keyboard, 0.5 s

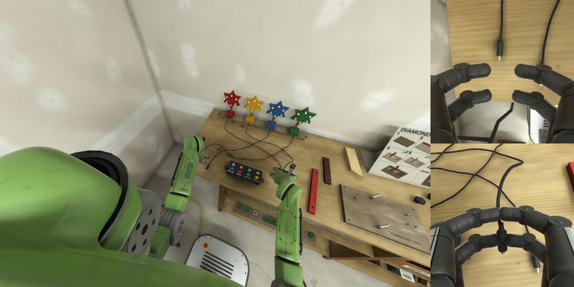R 364 709 356, 34 67 65, 88 1 -47, 0, tips 18 -7 131, 18 4 130, -18 10 129, -18 -12 129. L -103 722 474, -4 93 37, 88 21 -42, 26, tips 18 21 131, 18 -21 130, -18 -21 130, -18 21 130. Base. Camera 804, 0 78 62, 100 0 0

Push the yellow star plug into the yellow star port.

R> a60 r11 w25 i19 q1 l10 L> x1
